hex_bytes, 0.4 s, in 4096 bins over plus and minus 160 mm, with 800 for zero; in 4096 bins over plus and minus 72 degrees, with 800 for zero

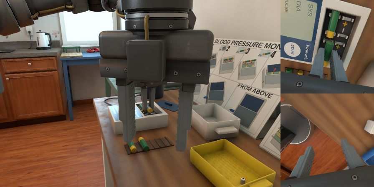R 16 123 211, 0 100 0, 95 0 -31, 54. L 24 242 602, 0 100 0, 96 0 30, 13. Camera 310, 0 32 95, 100 1 0

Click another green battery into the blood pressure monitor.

8008008008008008008188047FB82A800800800FFD
